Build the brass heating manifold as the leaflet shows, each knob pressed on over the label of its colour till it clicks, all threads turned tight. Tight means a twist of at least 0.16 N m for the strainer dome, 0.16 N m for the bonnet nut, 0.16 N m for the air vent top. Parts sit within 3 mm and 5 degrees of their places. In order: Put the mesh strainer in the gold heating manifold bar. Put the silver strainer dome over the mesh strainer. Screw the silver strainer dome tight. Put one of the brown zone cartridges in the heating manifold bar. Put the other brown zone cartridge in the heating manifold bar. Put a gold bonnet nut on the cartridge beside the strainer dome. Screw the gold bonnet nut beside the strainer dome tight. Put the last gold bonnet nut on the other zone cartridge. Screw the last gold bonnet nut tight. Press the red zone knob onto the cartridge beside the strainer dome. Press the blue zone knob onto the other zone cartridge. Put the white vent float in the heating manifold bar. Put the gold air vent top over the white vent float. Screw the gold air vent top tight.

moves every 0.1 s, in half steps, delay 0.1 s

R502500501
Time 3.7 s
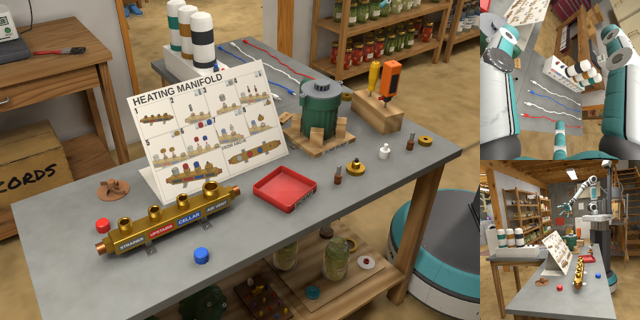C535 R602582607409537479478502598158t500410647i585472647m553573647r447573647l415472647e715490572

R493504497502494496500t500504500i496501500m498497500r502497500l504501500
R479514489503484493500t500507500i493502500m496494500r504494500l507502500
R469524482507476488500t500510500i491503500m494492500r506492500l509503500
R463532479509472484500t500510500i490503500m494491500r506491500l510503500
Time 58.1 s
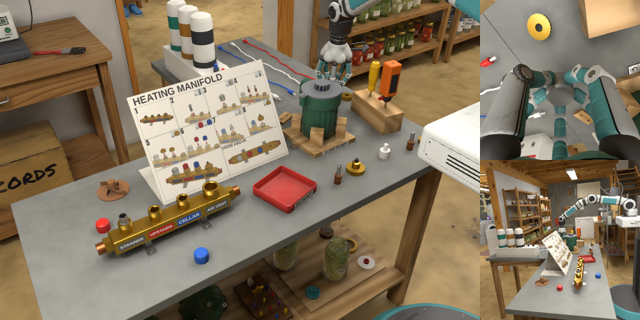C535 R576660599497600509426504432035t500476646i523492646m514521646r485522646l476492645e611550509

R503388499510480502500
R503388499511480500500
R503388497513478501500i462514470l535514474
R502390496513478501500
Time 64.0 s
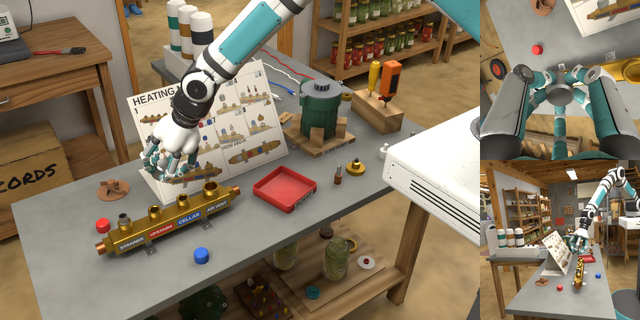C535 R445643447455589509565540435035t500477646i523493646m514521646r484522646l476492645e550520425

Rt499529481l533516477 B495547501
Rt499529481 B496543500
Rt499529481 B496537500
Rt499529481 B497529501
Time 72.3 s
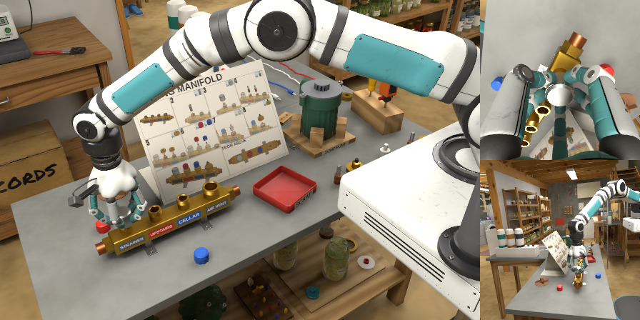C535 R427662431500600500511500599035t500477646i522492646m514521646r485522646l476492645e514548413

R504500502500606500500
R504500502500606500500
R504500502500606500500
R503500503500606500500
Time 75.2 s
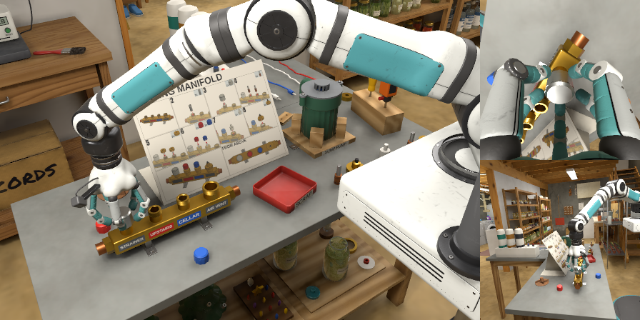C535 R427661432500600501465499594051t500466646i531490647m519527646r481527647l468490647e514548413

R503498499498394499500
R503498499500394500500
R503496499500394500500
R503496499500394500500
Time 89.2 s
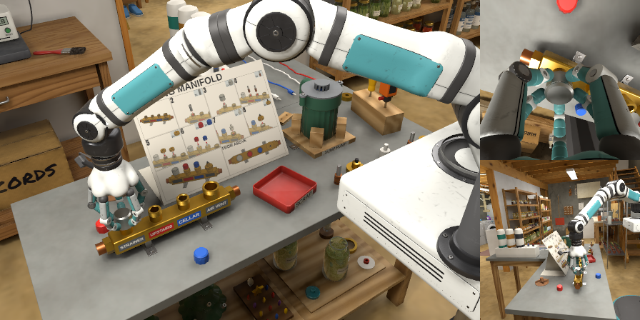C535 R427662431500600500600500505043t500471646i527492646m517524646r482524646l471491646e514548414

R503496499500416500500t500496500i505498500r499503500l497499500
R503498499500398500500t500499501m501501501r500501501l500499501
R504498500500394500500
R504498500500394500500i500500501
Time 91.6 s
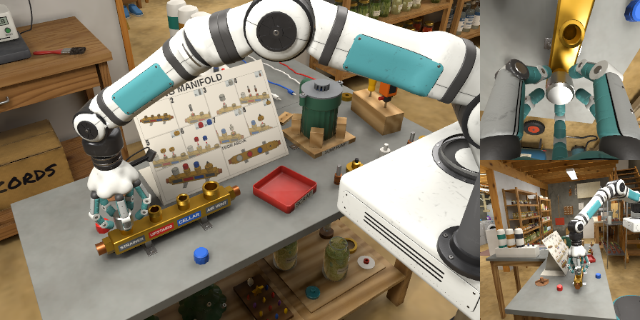C535 R427662432501600500500500400050t500467647i532490647m519527646r480527647l469490647e514549414

R503498499499394502500
R503496499499394502500t500501500i499500500r501499500l501501500
R504496502500394500500t500505500i495501500m498497500r503496500l505502500
R503498499500394500500t500505500i495502500m497496500l506502500
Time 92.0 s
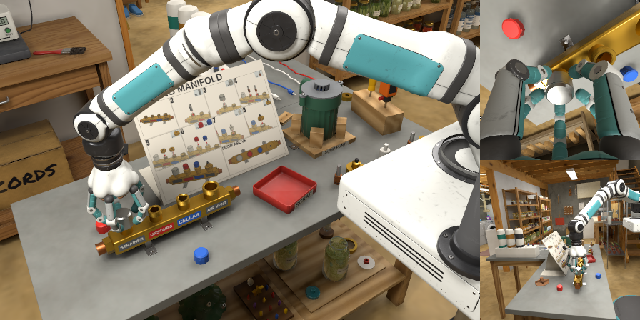C535 R427662432500600500571500430048t500469647i531490647m519526646r481526647l470490647e514548414

R503498499500422500500t500505500i495502500r503496500l506502500
R503496499500466500500t500505500i494502500m497496500r503496500l506502500
Rt500503500i494502500m497496500r503496500l501501499
R504498500499502502500t500500499i494502500m497496500r501500500
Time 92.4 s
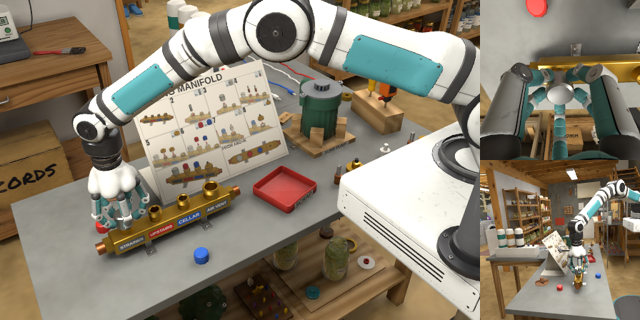C535 R427662432501600500591499458039t500473647i525492647m516522647r483522648l474491648e514549414

R504498500499530502500t500508496i490503495m494492496r507491495l512504494
R504498500500570500500t500520490i476508485m486481487r516479485l528509485
R503498499502596501500t500524487i471511479m482476481r520473479l535510479
R503496499502604501500t500524487i470511479m481476480r520472478l535510478
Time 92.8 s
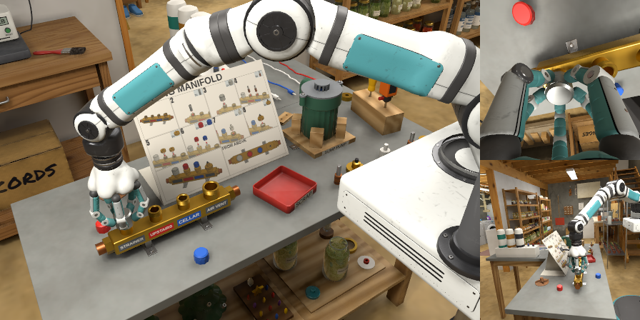C535 R427662432500600500565500424035t500475646i523492646m516520646r485522646l475493647e514548414

R503496499500604500500t500526485i467512476m478473477r521469475l538509475
R503496499500604500500t500528482i464513471m476471473r523466471l541509470
R503496499500604500500t500529481i462514469m475470471r523465469l542510468
R503496499500604500500l542509469
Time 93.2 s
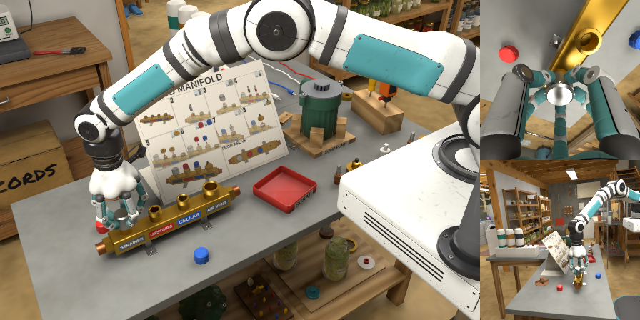C535 R427663431500600500493500400034t500476646i522492646m516519646r485521646l475493646e514548413

R502496501500606500500i463514470m474470471
R502496501500606500500
R502496501500604500500
R502496501500604500500
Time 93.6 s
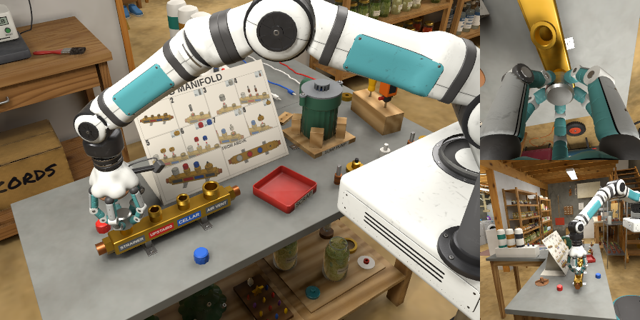C535 R427663431500600500425500434034t500476646i522492646m516519646r485521646l475493646e514548413

R502496501500604500500
R502496501500604500500
R501496503500604500500t500529482m473471471l542508469
R503496503500606500500
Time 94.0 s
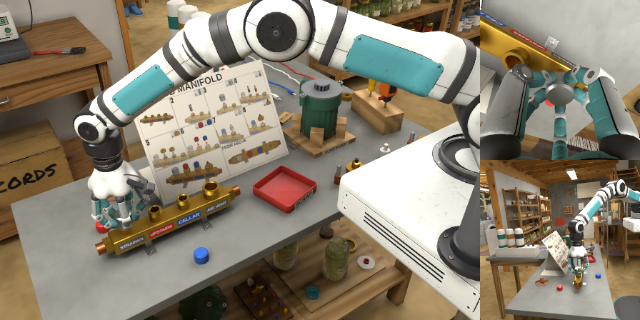C535 R427663431500600500400500506034t500476646i522492646m516519646r485521646l475493646e514549413

R503496503502606501500
R503496503502604501500
R503496503500604500500
R505496504500604500500
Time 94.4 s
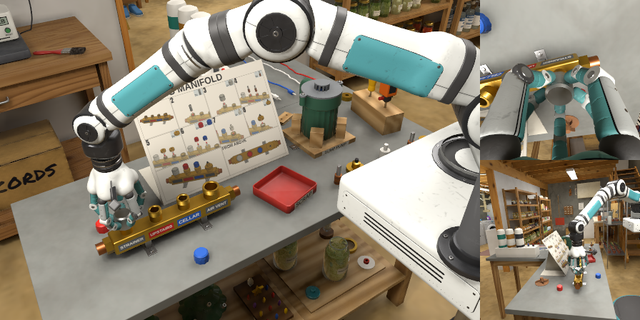C535 R427663431500600500433500575034t500476646i522493646m515520646r485521646l475493646e514549413

R505496504500604500500
R505496502502606501500
R505496502502606501500
R505496502500604500500m473471471l542508470
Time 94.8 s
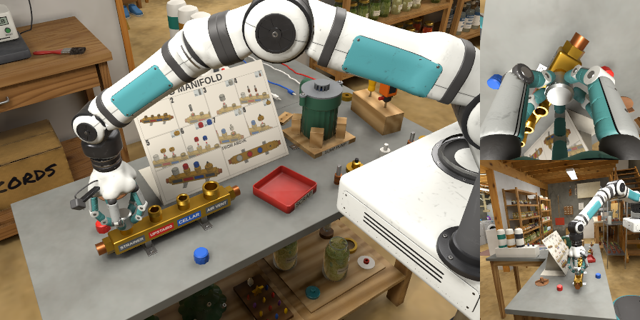C535 R427663431500600500505500600034t500476646i522493646m515520646r484521646l475493646e514549413

R505496502500604500500
R507496503502604501500
R506496501502604501500
R506496501500604500500
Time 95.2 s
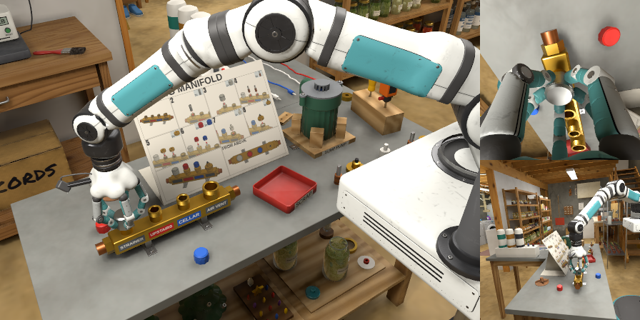C535 R427663432500600500574500568034t500476646i522493646m515520646r484521646l475492647e514549414

R506496501500606500500
R507496499502604501500
R507496499502578501500
R505496498501536498500
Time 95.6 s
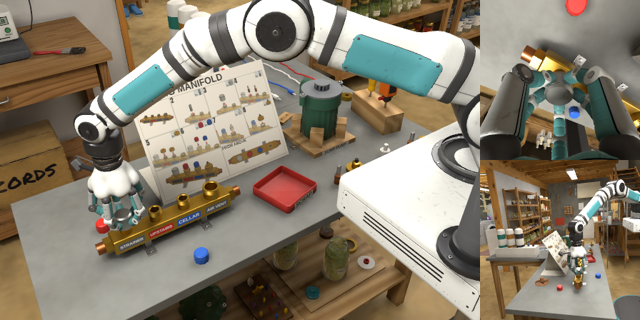C535 R427663432499600500600501503034t500475646i522493646m514520646r484521646l475492647e514548414

hold
hold
Rt500521488i472510481m481478482r518474481l532507481
R505496498500498500500t500506497i491503496m493493496r506491496l511502496
R505496498500496500500t500499500i500500501m500500501r500500501l500500501
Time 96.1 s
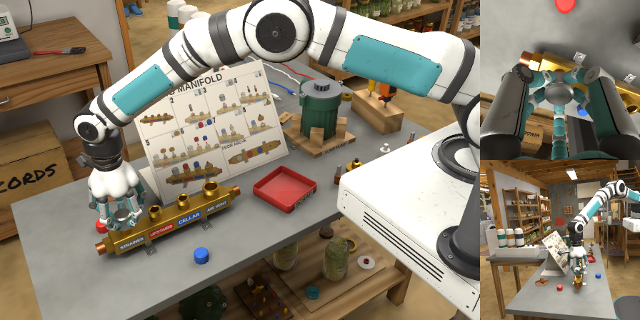C535 R427663432500600500600500499035t500475646i522493646m514520646r483521646l474492647e514549414

Ri501500500m500501500r500501500l499500500
R505498498502496501500m500501499
Rt500500499i500500499m500501499r500501499l500500499
R503498497500496500500t500498499i502500499m501502499r499502499l498499499
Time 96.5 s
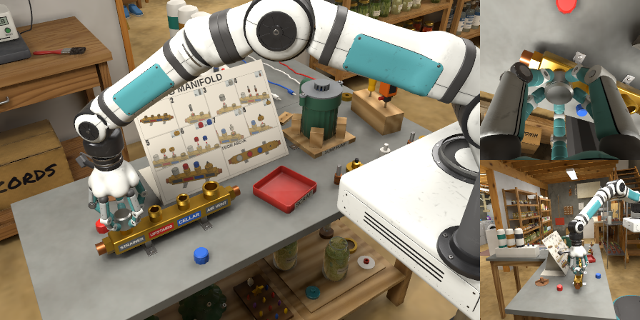C535 R427663432499600500600501502040t500472647i525492647m516522646r482522647l473491647e514548414

R503498499501490498500t500495499i507498499m503505500r497505499l495499499
R504496500500456500500t500494500i508498499m504505500r498504500
R503496499500420500500i506498500l497499500
R502496501500404500500t500499501i502499501m501501501
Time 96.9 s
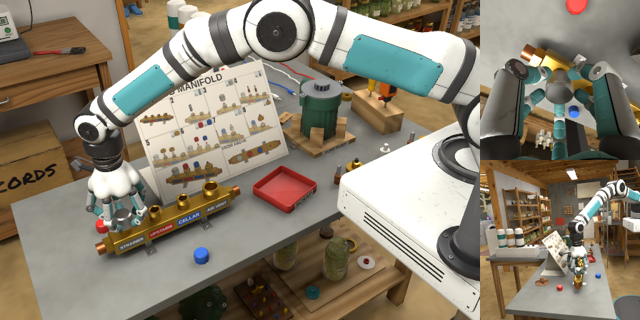C535 R427662432500600500594500533050t500467646i532490646m519526646r480526646l468490646e514548413

R503498499500402500500
R503498499500402500500
R503498499500400500500
R504498500500400500500
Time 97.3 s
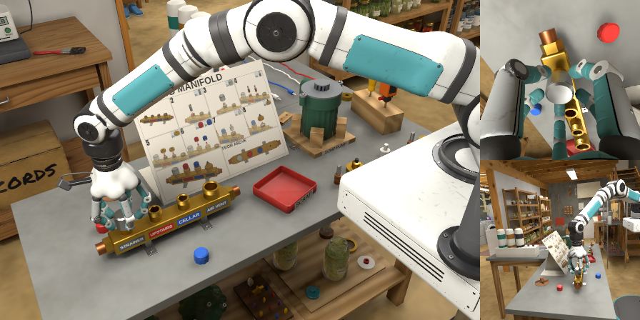C535 R427663431500600500548499588050t500467647i532490647m519526647r480526646l468490647e514549413

R504496502500400500500
R502496501500400500500
R503498499498400499500
R503498499498402499500
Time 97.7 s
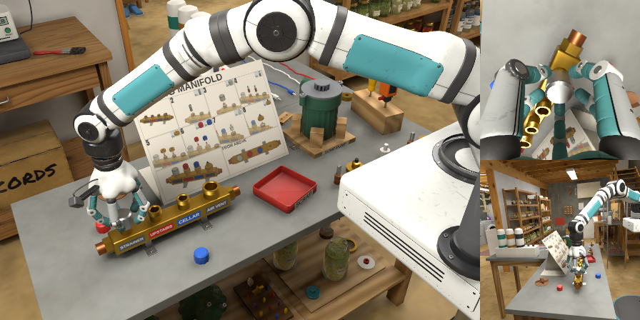C535 R427663432500600500475500597050t500467647i532490647m519526647r480526646l468490647e514549414

R503496499500402500500
R503496499500400500500
R503498499500400500500t500502500i498501500m499498500r501499500l502501500
R504498500500400500500t500505500i495502500m497495500r503497500l505502500
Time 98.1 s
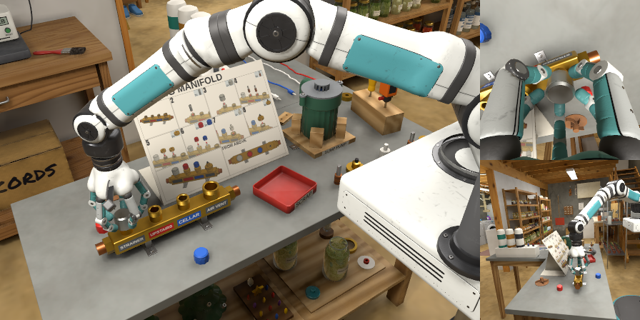C535 R427663432500600500416500555049t500467647i531490647m519526647r480526646l469490647e514549414

R503496499500408500500t500505500i495502500
R503496499500442500500t500505500i494502500m497495500r503496500l505502500
Rt500505500i494502500m496495500r503496500l505501500
R504498500500500500500t500505500i499500499m499499499r503496500l505501500
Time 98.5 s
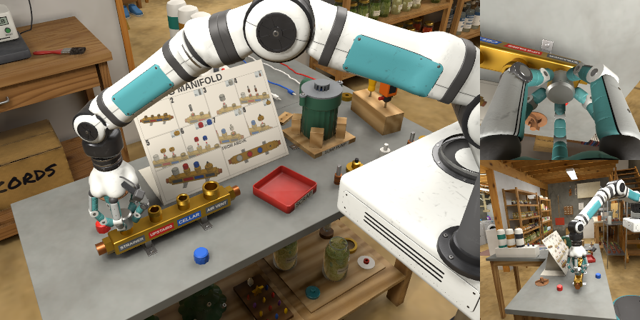C535 R427663431500600500401500513039t500473647i527492647m516523648r484522647l474492647e514549413

R504498500500510500500t500500499r503496500l501500500
R504500500500544500500t500507497i489503495m493490495r505493496l509503496
R503500499500578500500t500518491i473508486m483477485r513480487l524507486
R503498499499594502500t500524487i467511480m479471479r517474480l530509480
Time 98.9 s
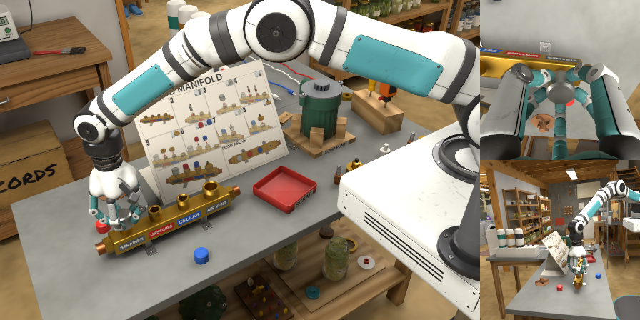C535 R427663431501600500410501543036t500475646i525491646m516522647r485521646l476492646e514549413

R503496499501598503500t500525485i465512477m478470476r519472478l533510477
R504496502500600500500t500527483i463513474m477467473r521470475l536511474
R502496501500600500500t500530481i461514470m476465469r523468471l539512471
R502496501500598500500l539512470
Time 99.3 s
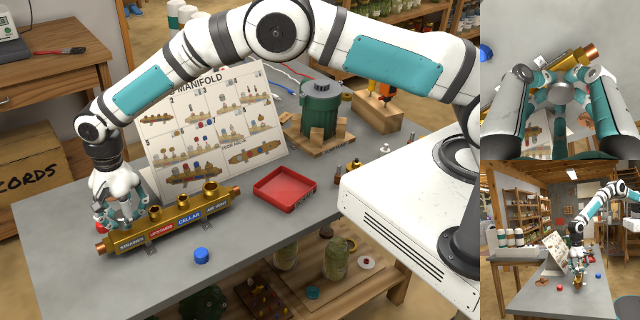C535 R427663431500600500462500593034t500475646i524491646m514521646r485520646l476493646e514549414

R504496502502598501500i461515470
R504496502502600501500l539511470
R504496502500600500500
R504496502500598500500
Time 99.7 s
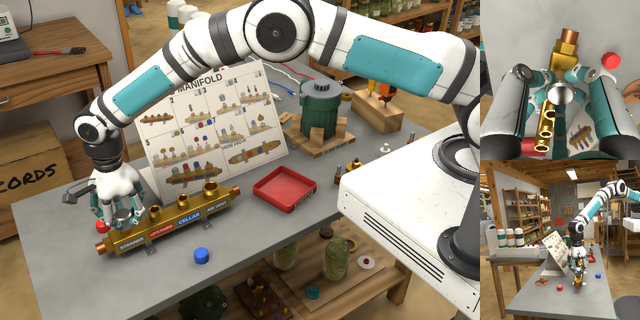C535 R427663431500600500534500594034t500476646i524491646m515521646r486520646l476493646e514549414

R504496502502592501500
R504496502502558501500
R503496503500522500500i462518470m474466469r520466471l538510471
hold
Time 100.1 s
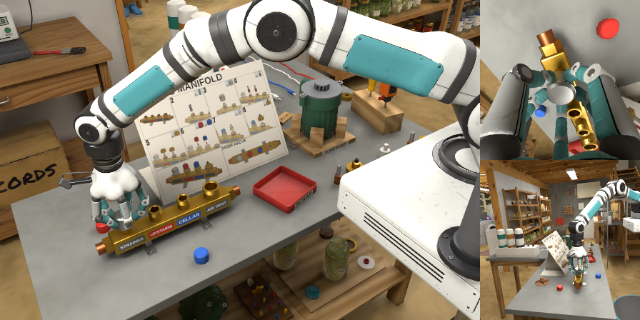C535 R427663431500600500571500571034t500476646i523489646m517519646r488522646l477494646e514548413

Ri463520470m472468469r518465471l539508471
R503496503500502500500
R503496503500514500500i463521470r517465471l539507471
R503496503501524498500
R503496503501518498500i464523470m471469469r516464471l539505471
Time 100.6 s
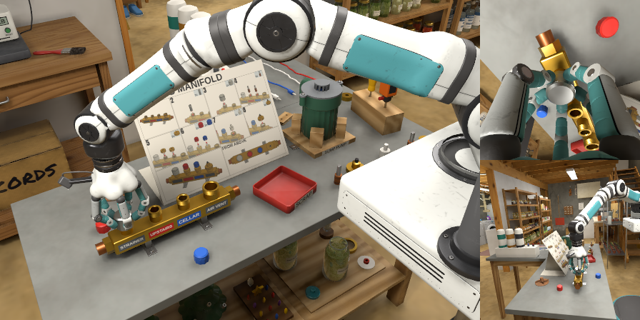C535 R427663431500600500574500567034t500475646i523488646m518519646r489522645l476495646e514549413

R503496503500510500500
Ri465526470m469470469r514462471l540502471
hold
Rt500523486i469520477m477474479r514469478l531505480
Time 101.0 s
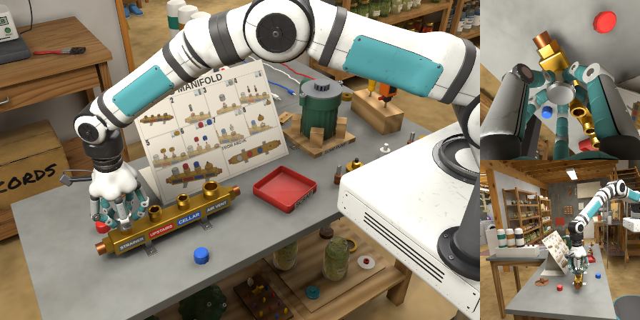C535 R427663431500600500577500563035t500475646i523488646m518518646r490523645l476495646e514549414

Rt500508496i489507495m490491495r504488495l512501495
Rt500499500i500500501m500500501r500500501l500501500
R503496503i501500500m500501500r499500500l499500500
Rr499500500
Rt500500499i501501499m500501499r500500499l501500499
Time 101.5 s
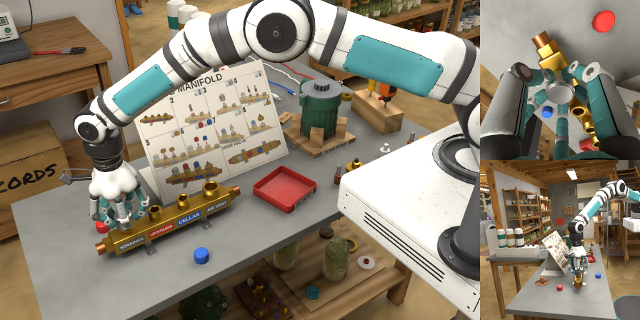C535 R427663431500600500578500562039t500472647i524486647m520519647r489524646l473495647e514549414

Rt500499499i503501499m501503499r499502499l499499499
Rt500495499i507501499m502506499r495504499l496497499
Rt500495500i508502500m501506500r493503500l495495500
Rt500495500i505503501m500505501l496495500
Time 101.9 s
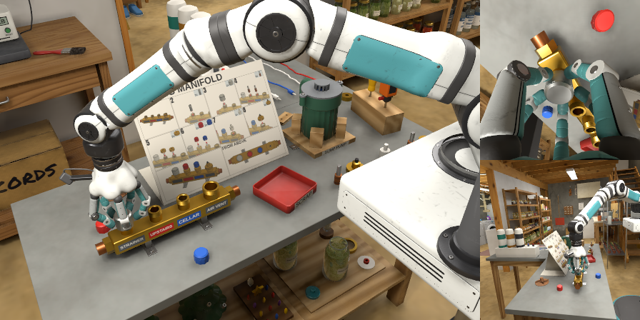C535 R427663432500600500579500562047t500468646i529487646m521524646r485527646l470493646e514549414

Rt500498501r496500501l498497501
hold
Rt500501500m499501500
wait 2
R506464501502498501500
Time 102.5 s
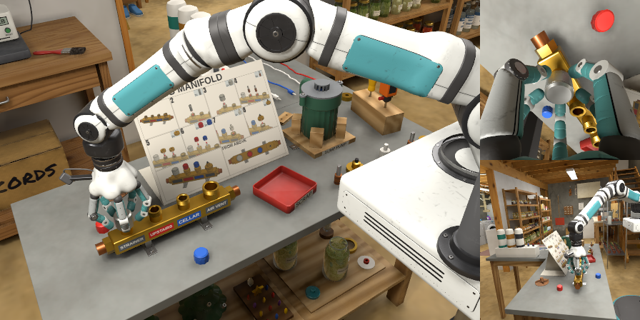C535 R427663432500600500579500562051t500467646i532489647m519527647r481527646l468490647e514549414

R515438505501496503500t500501500i498501500m499498500r500499500l502501500
R544446515502488510500t500504500i495502500m497496500r502496500l505502500
R573476528505482513500m497496500
R591490536506478516500t500504500i495502500m497496500r503496500l505502500
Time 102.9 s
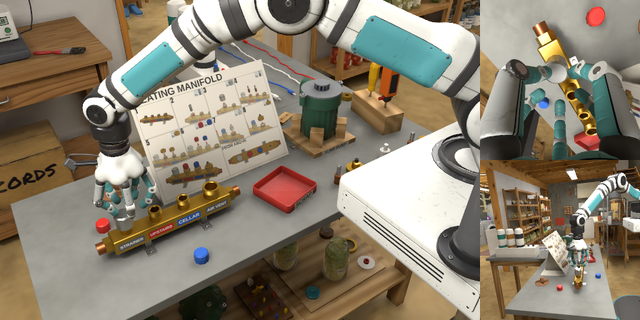C535 R435654435494600502573503568044t500470646i528491647m517524647r482525647l471491647e521533414

R600496540508474517500t500504500i495502500m497496500r503496500l505501500
R604500541512472518500t500501500i498501500m499499500r501499500l502500500
R605500540512472516500t500501500i498501499m499498499r501499499l502500499
R605500540514474513500t500501500i499500500m499499500r501499500l501501500
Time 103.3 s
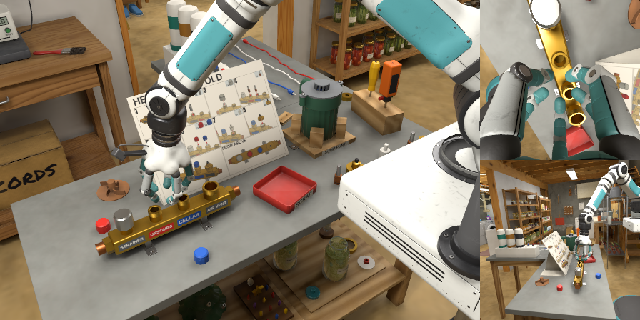C535 R456654444480598507557506582038t500472646i525492647m515521647r484522646l475492647e535517417

R604500541516474509500t500501500i498500500m499498500r501499500l502501500
R604502541516474507500i499500500m499499500l501501500
R604502541514474502500i498501500r501499500l502500500
R602500541513474495500
